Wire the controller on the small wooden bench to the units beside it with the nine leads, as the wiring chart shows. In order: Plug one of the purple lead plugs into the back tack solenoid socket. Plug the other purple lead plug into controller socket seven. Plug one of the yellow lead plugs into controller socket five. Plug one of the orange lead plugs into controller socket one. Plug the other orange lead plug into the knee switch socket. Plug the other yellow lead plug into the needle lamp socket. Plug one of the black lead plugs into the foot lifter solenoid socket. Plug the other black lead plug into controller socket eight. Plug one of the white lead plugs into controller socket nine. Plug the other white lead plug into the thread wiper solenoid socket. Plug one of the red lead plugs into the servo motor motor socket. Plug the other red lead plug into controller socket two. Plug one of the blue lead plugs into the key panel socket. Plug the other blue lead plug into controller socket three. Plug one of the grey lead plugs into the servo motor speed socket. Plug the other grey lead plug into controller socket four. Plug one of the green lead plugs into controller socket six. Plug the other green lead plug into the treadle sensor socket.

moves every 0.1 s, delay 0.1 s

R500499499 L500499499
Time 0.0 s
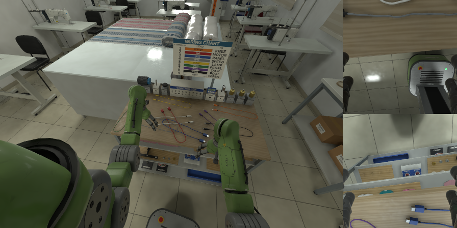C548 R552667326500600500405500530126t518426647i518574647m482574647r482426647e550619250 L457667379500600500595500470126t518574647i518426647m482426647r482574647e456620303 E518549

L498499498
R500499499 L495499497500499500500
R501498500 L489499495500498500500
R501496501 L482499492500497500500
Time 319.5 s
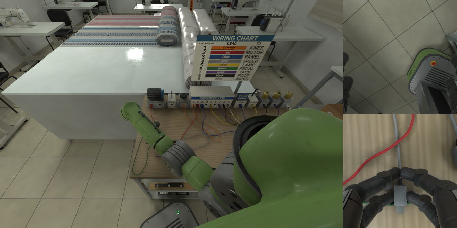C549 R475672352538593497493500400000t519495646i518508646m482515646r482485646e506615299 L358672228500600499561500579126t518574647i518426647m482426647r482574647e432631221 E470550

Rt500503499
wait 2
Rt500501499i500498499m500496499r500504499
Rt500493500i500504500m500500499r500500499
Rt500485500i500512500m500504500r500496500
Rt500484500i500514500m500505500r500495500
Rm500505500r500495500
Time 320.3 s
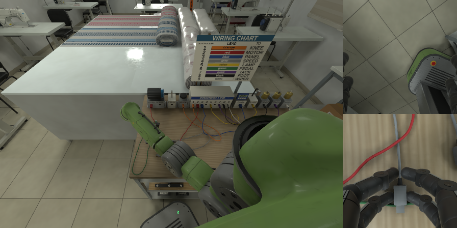C549 R475672352538593497494500400006t519489646i518511646m482517646r482484646e506615299 L358672228500600499561500579126t518574647i518426647m482426647r482574647e431631221 E470550

hold
Ri500502500
hold
R502499500t500501500i500499500
R502497500
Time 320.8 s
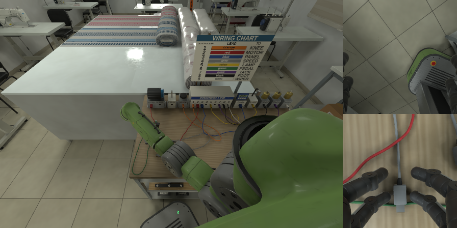C549 R475672352538593497494500400028t519478646i518522646m482521646r482479646e506615299 L358672228500600499561500579126t518574647i518426647m482426647r482574647e431631221 E470550

R502494499501500502500
R502491499501500506500
R503489499501501510500
R504488499501500515500
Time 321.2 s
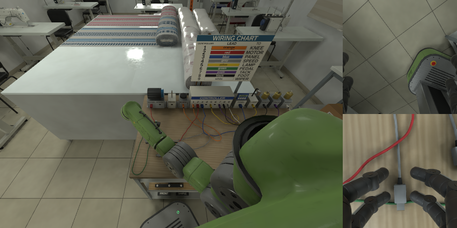C549 R475670352534594498494500400026t519479646i518521646m482521646r482479646e508615297 L358672228500600499561500579126t518574647i518426647m482426647r482574647e432631221 E470550

R505488500501500518500
R505490500501500518500
R504492500501500515500
R503495500500500510500
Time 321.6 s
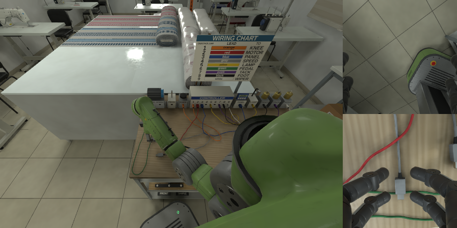C549 R476665352509600500493501400026t519479646i518521646m482521646r482479646e517620293 L358672228500600500561500579126t518574647i518426647m482426647r482574647e431631221 E470550

R501497499500500505500
hold
hold
hold
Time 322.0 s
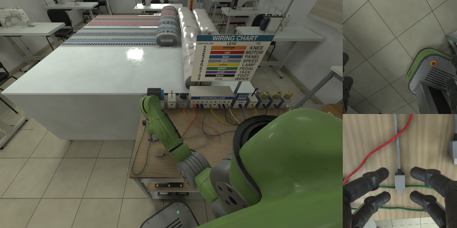C549 R476664352500600500493500400026t519479646i518521646m482521646r482479646e520622291 L358672228500600499561500579126t518574647i518426647m482426647r482574647e431631221 E470550

R504503500500500501500
R506508500500500502500
R507514499500500502500
R507517499500499502500
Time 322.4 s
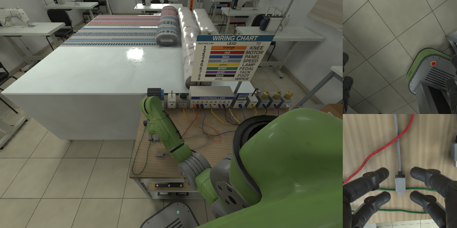C549 R477666352499600500493500400026t519479646i518521646m482521646r482479646e521623290 L358672228500600500561500579126t518574647i518426647m482426647r482574647e431631221 E470550

R506517499
R504514499500500501500
R502509499
R502504500
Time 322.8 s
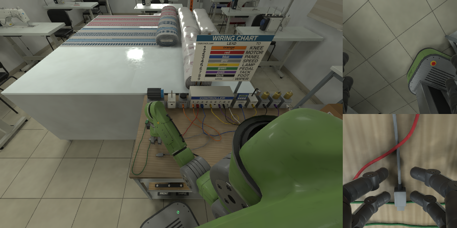C549 R479673351497600500494500400026t519479646i518521646m482521646r482479646e523627289 L358672228500600499561500579126t518574647i518426647m482426647r482574647e431631221 E470550

R501501500
hold
R501500499
hold
hold
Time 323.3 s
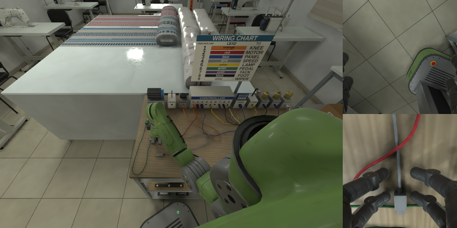C549 R479674351496600500494500400026t519479646i518521646m482521646r482479646e523627288 L358672228500600499561500579126t518574647i518426647m482426647r482574647e431631221 E470550

hold
Rt500504500i500496500m500496500r500504500
hold
Rm500496500r500504500
Rt500504500i500496500m500496500r500504500
Ri500496500m500496500r500504500
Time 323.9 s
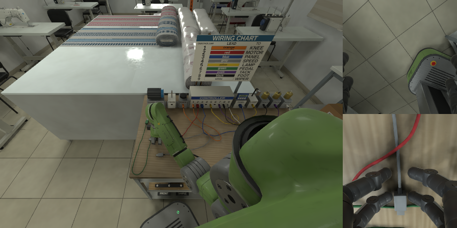C549 R479674351496600500494500400019t519483646i518518646m482518646r482482646e523627288 L358672228500600499561500579126t518574647i518426647m482426647r482574647e431631221 E470550

Rt500504500m500496500r500504500
Rt500504500i500496500m500501500r500499500
Ri500496501m500501500r500499500
Rt500504501
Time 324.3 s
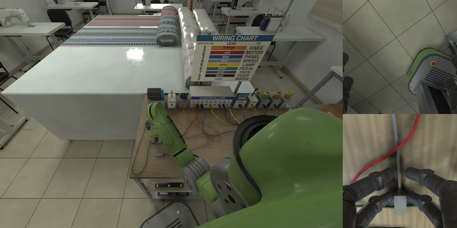C549 R479674352496600500494500400011t519487646i518514646m482516647r482484647e523627288 L358672228500600499561500579126t518574647i518426647m482426647r482574647e431631221 E470550

Rt500504501i500495500
Rt500504501i500494500
Rt500506500i500494500
Rt500506500i500494500
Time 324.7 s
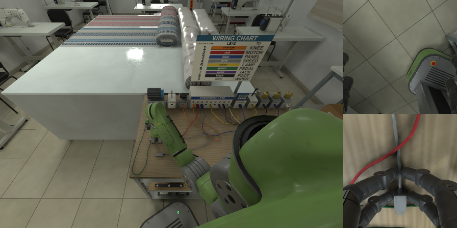C549 R479674352496600500494500400001t519492647i518509647m482517647r482483647e523627288 L358672228500600499561500579126t518574647i518426647m482426647r482574647e431631221 E470550

Rt500507499i500493499
Rt500504499i500496499m500499500r500501500
Rt500515492i500480490m500483493r500517493
Rt500525485i500466479m500469484r500531484
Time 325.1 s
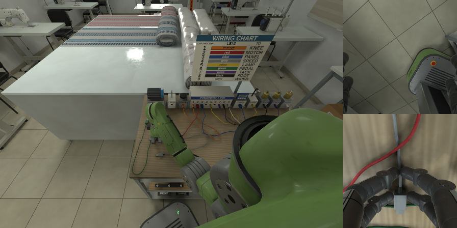C549 R479674352497600500494500400000t519493649i518508649m482517647r482483647e523627289 L358672228500600500561500579126t518574647i518426647m482426647r482574647e431631221 E470550

Rt500532478i500457468m500460475r500540475
R501499500t500530480r500538476
R501497500
R501493501500501501500i500461470
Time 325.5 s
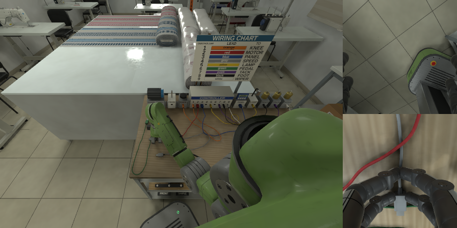C549 R479674352497600500494500400000t519497646i518505647m482514645r482486645e523627289 L358672228500600499561500579126t518574647i518426647m482426647r482574647e431631221 E470550

R501488502500502500500m500462477
R502483506500506500500t500529481
R502479512500511499500
R502478518500517499500
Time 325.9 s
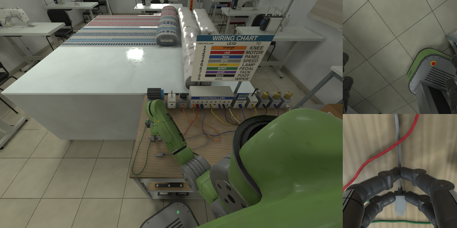C549 R479669353496600500490500401000t519496647i518505647m482514646r482486645e522625290 L358672228500600500561500579126t518574647i518426647m482426647r482574647e431631221 E470550

R502481522499523499500
R502486525499527498500
R501492526499530498500
R501496526499531498500
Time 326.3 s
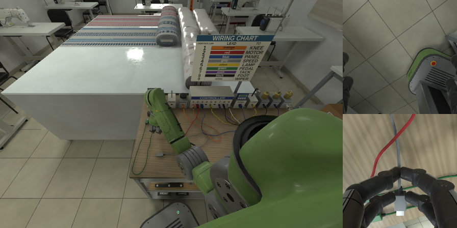C549 R480661362499600500458499409000t519496647i518505647m482514646r482486645e518621299 L358672228500600500561500579126t518574647i518426647m482426647r482574647e431631221 E470550

R501497526499531498500
R500496527499532499500
R500496528499532499500
R500497528499531499500
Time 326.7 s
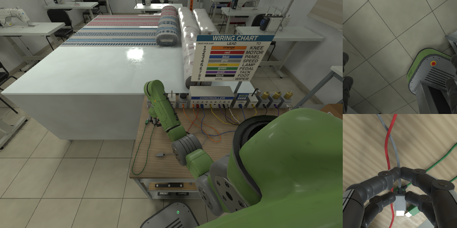C549 R479660374501600497421499439000t519496647i518505647m482514646r482486645e514618310 L358672228500600500561500579126t518574647i518426647m482426647r482574647e431631221 E470550

R500497528499531500500
R499499528499529500500
R499503528499524500500e495485525
R500507526500517500500e497485522
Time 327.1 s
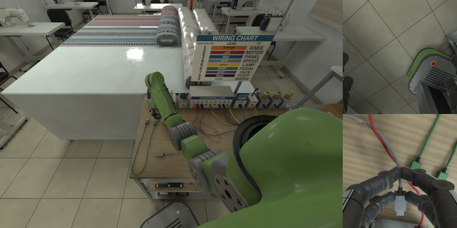C549 R479660387501600494402500482000t519496647i518505647m482514646r482486645e511613322 L358672228500600500561500579126t518574647i518426647m482426647r482574647e431631220 E470550

R501511523501510501500
R501511519501504501500
R500509515501501501500
R500506510
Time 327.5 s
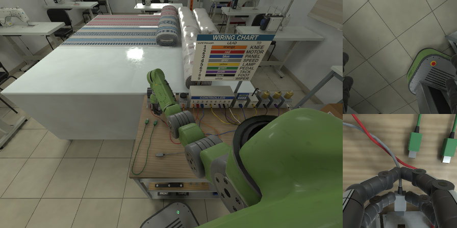C549 R479663397500600492400500500000t519496647i518505647m482514646r482486645e509607331 L358671228500600500561500579126t518574647i518426647m482426647r482574647e431631220 E470550

R501503505
R501500502
hold
hold
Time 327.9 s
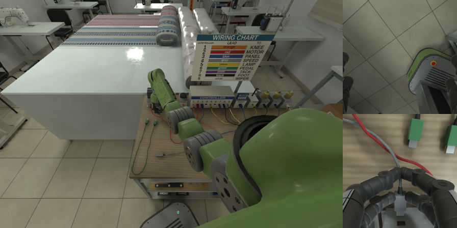C549 R479665401499600493400499500000t519496647i518505647m482514646r482486645e509605334 L358671228500600499561500579126t518574647i518426647m482426647r482574647e431631220 E470550

hold
hold
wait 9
R501500500502499500500
R501500502504498500500
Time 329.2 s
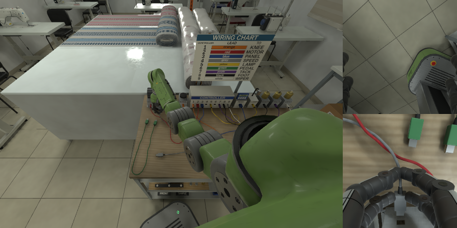C549 R478665401499600493400499499000t519496647i518505647m482514646r482486645e509605334 L358671228500600499561500579126t518574647i518426647m482426647r482574647e431631220 E470550

R501500504504498500500
R501499506
R501499506501499500500
R501499506
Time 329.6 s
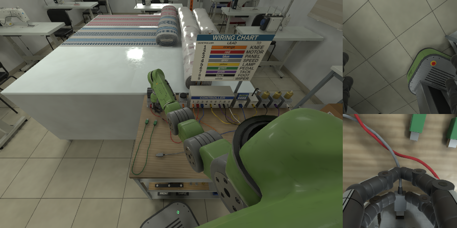C549 R478665403500600498400499497000t519496647i518505647m482514646r482486645e509606333 L358671228500600500561500579126t518574647i518426647m482426647r482574647e431631220 E470550

R501500505
R501499506501500500500
R501499506
R501499507
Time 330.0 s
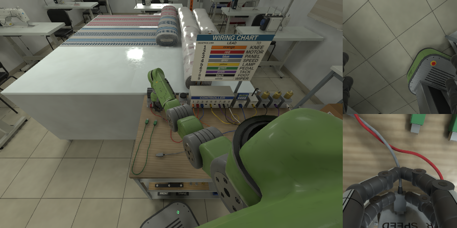C549 R478665406500600498400500497000t519496647i518505647m482514645r482486645e508603336 L358671228500600500561500579126t518574647i518426647m482426647r482574647e431631221 E470550

R501499508
R502499509
R502499510
R502499510
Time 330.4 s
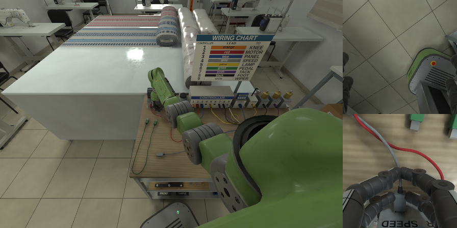C549 R478666408500600498400500497000t519496647i518505647m482513645r482486645e508600339 L358671229500600500561500579126t518574647i518426647m482426647r482574647e431631222 E470550

hold
hold
R501500504
R501500501
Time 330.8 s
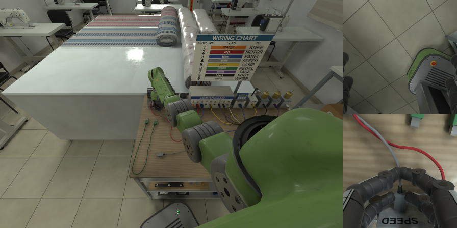C549 R478665409500600498400500497000t519496647i518505647m482513645r482486645e507599340 L358671229500600500561500579126t518574647i518426647m482426647r482574647e431631222 E470550

R502500499
R502500497
R501500497
hold
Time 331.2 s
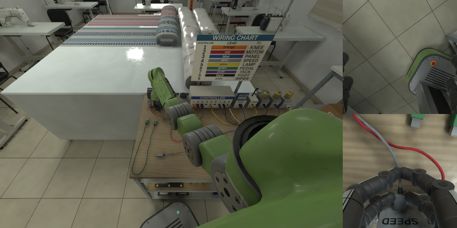C549 R479665407500600499400500496000t519496647i518505647m482513646r482486645e508601336 L358671228500600499561500579126t518574647i518426647m482426647r482574647e431631220 E470550

hold
Rt500525484i500464475m500466480r500535480
Rt500509493i500483489m500481491r500520491
Rt500490499i500506498m500500499r500500499
Rt500483500i500515500m500507501r500493501
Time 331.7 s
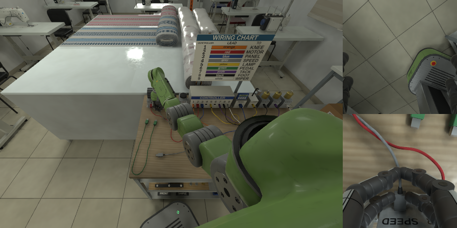C549 R478665407500600499400500496000t519496646i518505647m482514646r482486646e508602336 L358671228500600499561500579126t518574647i518426647m482426647r482574647e431631220 E470550

Rt500484501m500508501r500492501
Rt500490501m500508501r500493501
Rt500497500m500503500r500497500
Ri500502500
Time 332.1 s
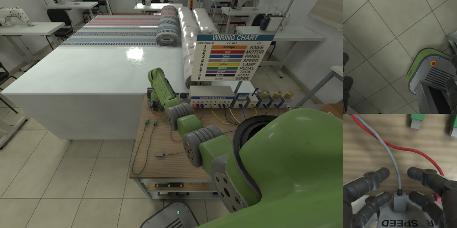C549 R478666407500600498400500496024t519479647i518519647m482521646r482479647e508602336 L358671228500600499561500579126t518574647i518426647m482426647r482574647e431631220 E470550

R501497499m500499500r500501500
R501495499i500501500
R501492498
R501487495
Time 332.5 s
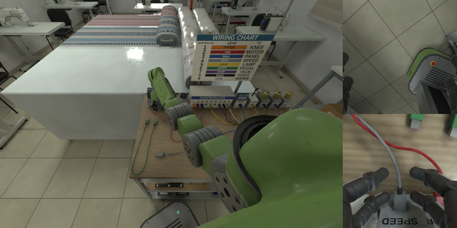C549 R478665407500600499400500496026t519479646i518521647m482522646r482479646e508602336 L358671228500600499561500579126t518574647i518426647m482426647r482574647e431631220 E470550

R501484489500498500500
R500484480500495500500
R499488470500489501500
R497494460500482502500
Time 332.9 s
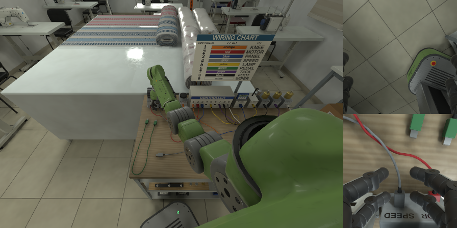C549 R478659402500600499400500493026t519479646i518521647m482521647r482479647e509605332 L358671228500600499561500579126t518574647i518426647m482426647r482574647e431631220 E470550

R496499454500477502500
R495503452499473502500
R494505452499470502500
R494505452498469502500
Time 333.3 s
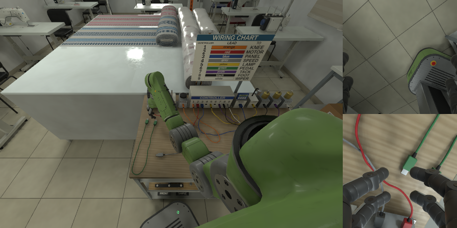C549 R476658384496600500408497461026t519479646i518521647m482521647r482479647e512615317 L358671228500600499561500579126t518574647i518426647m482426647r482574647e431631221 E470550

R494505452498469502500
R493505452498469502500
R492505453497469502500
R492505453497469501500e507495473 Le500501500
